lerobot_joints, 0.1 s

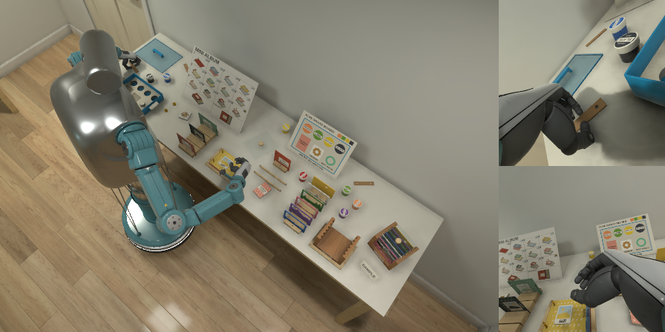R joints -19 55 8 99 115 -45 -9, 380 -332 987, 0 82 -58, 100 0 0, 12, tips 15 33 124, 21 60 125, 4 60 125. L joints -6 50 11 47 98 -42 -68, 301 641 796, 0 0 -100, -100 2 0, 7, tips 18 -31 106, 18 -62 107, 6 -44 70. Torso joints 420. Base. Camera -47 -1042 2438, 28 40 -87, 82 -57 1
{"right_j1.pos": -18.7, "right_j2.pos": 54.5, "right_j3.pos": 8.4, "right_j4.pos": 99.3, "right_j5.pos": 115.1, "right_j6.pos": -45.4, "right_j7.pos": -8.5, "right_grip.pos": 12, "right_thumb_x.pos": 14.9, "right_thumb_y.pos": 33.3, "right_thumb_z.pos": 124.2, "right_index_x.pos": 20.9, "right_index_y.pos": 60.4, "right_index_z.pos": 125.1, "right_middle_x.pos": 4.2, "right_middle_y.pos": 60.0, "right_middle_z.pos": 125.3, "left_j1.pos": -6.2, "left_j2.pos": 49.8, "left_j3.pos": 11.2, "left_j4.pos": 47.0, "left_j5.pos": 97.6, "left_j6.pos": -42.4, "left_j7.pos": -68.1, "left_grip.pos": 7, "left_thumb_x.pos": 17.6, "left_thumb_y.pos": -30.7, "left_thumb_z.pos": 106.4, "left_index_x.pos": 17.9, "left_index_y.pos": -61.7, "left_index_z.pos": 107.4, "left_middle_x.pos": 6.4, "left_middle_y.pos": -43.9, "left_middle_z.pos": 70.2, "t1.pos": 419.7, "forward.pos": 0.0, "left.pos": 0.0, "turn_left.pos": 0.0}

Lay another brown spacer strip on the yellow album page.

{"right_j1.pos": -18.7, "right_j2.pos": 54.6, "right_j3.pos": 8.4, "right_j4.pos": 99.4, "right_j5.pos": 115.1, "right_j6.pos": -45.4, "right_j7.pos": -8.5, "right_grip.pos": 12, "right_thumb_x.pos": 14.7, "right_thumb_y.pos": 33.1, "right_thumb_z.pos": 124.2, "right_index_x.pos": 20.3, "right_index_y.pos": 60.8, "right_index_z.pos": 125.5, "right_middle_x.pos": 4.2, "right_middle_y.pos": 60.8, "right_middle_z.pos": 125.1, "left_j1.pos": -6.6, "left_j2.pos": 50.0, "left_j3.pos": 11.2, "left_j4.pos": 47.6, "left_j5.pos": 97.5, "left_j6.pos": -42.3, "left_j7.pos": -67.4, "left_grip.pos": 0, "left_thumb_x.pos": 17.5, "left_thumb_y.pos": -33.1, "left_thumb_z.pos": 105.2, "left_index_x.pos": 18.2, "left_index_y.pos": -57.4, "left_index_z.pos": 106.2, "left_middle_x.pos": 6.4, "left_middle_y.pos": -43.9, "left_middle_z.pos": 67.2, "t1.pos": 419.6, "forward.pos": 0.0, "left.pos": -0.2, "turn_left.pos": 0.0}
